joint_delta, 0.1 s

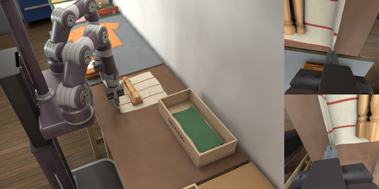R joints -47 35 43 94 2 8 -45, 283 56 868, 0 1 -100, 100 1 0, 2. L joints 34 33 44 106 2 -3 -126, 283 340 866, -1 0 -100, -100 0 1, 2. Torso joints 803. Base. Camera 55 -1057 1923, 25 71 -66, 92 -38 -6

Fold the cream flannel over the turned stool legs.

R540490465485481563479498 L466485457489473569562498 B500500500
